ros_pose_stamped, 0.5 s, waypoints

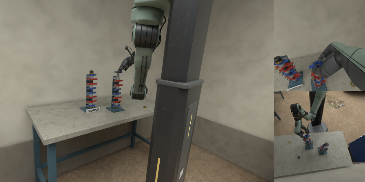R 530 -351 1085, 41 40 -82, 70 -71 0, 14, tips 22 32 149, 21 76 150, 9 54 76, -14 52 68. Base. Camera -320 626 1205, 54 -81 -21, -82 -57 9
pose: {position: {x: 0.5304, y: -0.3508, z: 1.0853}, orientation: {x: -0.883, y: -0.361, z: -0.279, w: 0.113}}
gripper: {position: 0.0137}
thumb: {thumb_x: 0.0215, thumb_y: 0.0322, thumb_z: 0.1487}
index: {index_x: 0.0207, index_y: 0.0765, index_z: 0.1499}
middle: {middle_x: 0.0085, middle_y: 0.0537, middle_z: 0.0761}
ring: {ring_x: -0.0138, ring_y: 0.0521, ring_z: 0.0678}
base: {forward: 0.0000, left: 0.0000, turn_left: 0.000}

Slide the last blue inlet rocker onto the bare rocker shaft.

pose: {position: {x: 0.5306, y: -0.3509, z: 1.0566}, orientation: {x: -0.883, y: -0.361, z: -0.279, w: 0.113}}
gripper: {position: 0.0003}
thumb: {thumb_x: 0.0238, thumb_y: 0.0511, thumb_z: 0.1436}
index: {index_x: 0.0236, index_y: 0.0587, index_z: 0.1443}
middle: {middle_x: 0.0085, middle_y: 0.0534, middle_z: 0.0763}
ring: {ring_x: -0.0137, ring_y: 0.0514, ring_z: 0.0677}
